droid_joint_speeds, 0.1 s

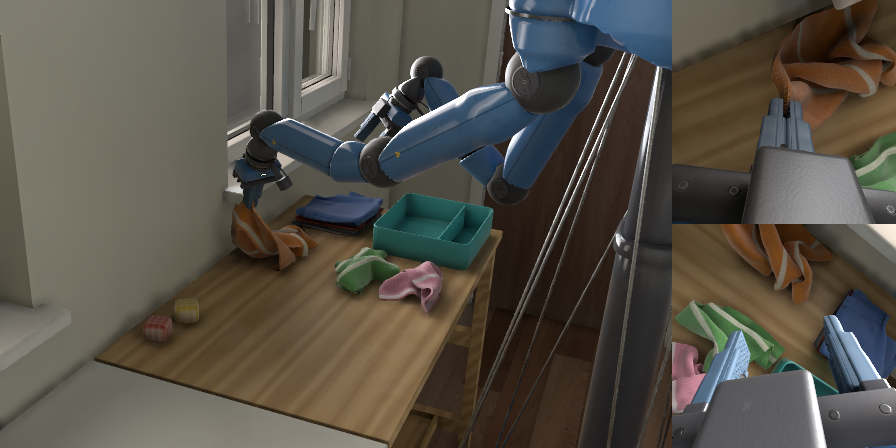R joints 10 15 124 18 -107 -50, 559 -237 314, 54 20 -82, 68 -67 28, 69. L joints -16 48 48 9 -73 -14, 748 -9 204, 34 -25 -90, -50 -87 6, 4. Torso joints 718. Base. Camera -154 1469 875, 39 -84 -39, -90 -43 4

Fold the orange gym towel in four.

[0.00, -0.02, -0.01, 0.00, 0.03, -0.01, 0.27, 0.00, 0.00, -0.04, 0.00, 0.03, -0.01, 0.99, 0.087, 0.000, 0.000, 0.00]
